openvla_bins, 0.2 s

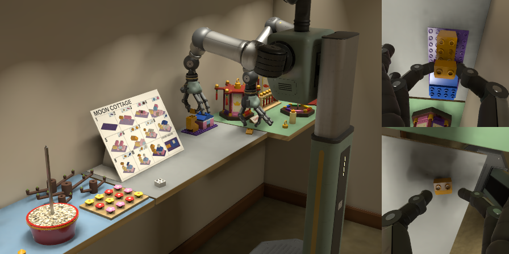R 296 -18 2474, 4 95 30, 94 7 -35, 37, tips 0 -29 145, 23 99 132, 0 26 147, -23 103 129. L 10 -86 2468, 3 96 28, -80 -14 58, 24, tips 0 22 144, 23 -78 145, 0 -20 145, -23 -78 145. Base. Camera 1603, 0 -95 -32

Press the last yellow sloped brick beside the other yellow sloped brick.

127 128 127 128 128 128 76 128 128 128 128 128 128 128 128 128 128 128 128 127 129 127 128 128 128 20 128 128 128 128 128 128 128 128 128 128 128 128 128 128 128
